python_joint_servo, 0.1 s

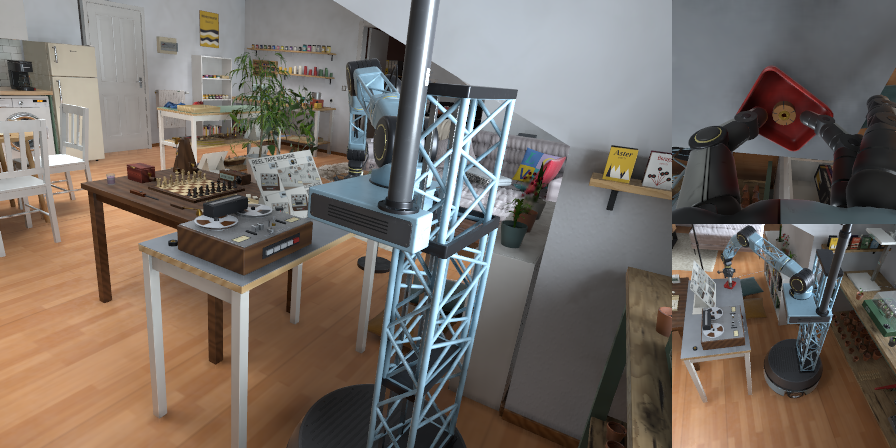R joints 39 68 -13 72 17 42 22, 623 -585 29, 0 0 -100, 20 -98 0, 44, tips 0 -35 176, 30 111 167, 0 33 177, -30 111 168. Torso joints 591. Base. Camera -507 1002 630, 57 -75 -33, -78 -63 8
arm.servo_j([0.678, 1.185, -0.218, 1.252, 0.298, 0.735, 0.388])
arm.gripper.move(0.044)
arm.move_thumb(0.000, -0.035, 0.176)
arm.move_index(0.030, 0.111, 0.167)
arm.move_middle(0.000, 0.033, 0.177)
arm.move_ring(-0.030, 0.111, 0.168)
torso.move(0.591)
base.move(0.000, 0.000, 0.000)

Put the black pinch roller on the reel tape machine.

arm.gripper.move(0.046)
arm.move_thumb(0.000, -0.036, 0.176)
arm.move_index(0.030, 0.123, 0.158)
arm.move_ring(-0.030, 0.123, 0.158)
